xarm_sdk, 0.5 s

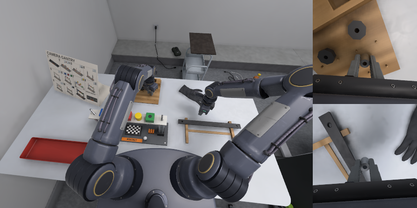R 422 -283 84, 0 0 -100, 92 -39 0, 18. L 613 46 31, -1 0 -100, -61 -79 1, 21. Base. Head 0 58. Camera 43 -1 789, 53 0 -85, 0 -100 0
right.set_servo_cartesian([422.3, -283.2, 84.2, -179.8, 0.1, 67.3])
right.set_gripper_position(136)
left.set_servo_cartesian([612.7, 46.2, 30.9, 179.6, 0.2, -37.6])
left.set_gripper_position(166)
base.move(0.0, 0.0, 0.0)
head.move(0.1, 57.9)

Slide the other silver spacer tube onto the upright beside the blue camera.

right.set_servo_cartesian([415.2, -267.1, 102.2, -179.8, 0.1, 67.3])
right.set_gripper_position(62)
left.set_servo_cartesian([607.7, 52.3, 53.0, 179.6, 0.1, -37.6])
left.set_gripper_position(62)
base.move(-0.1, -0.1, 0.0)
head.move(0.1, 57.8)
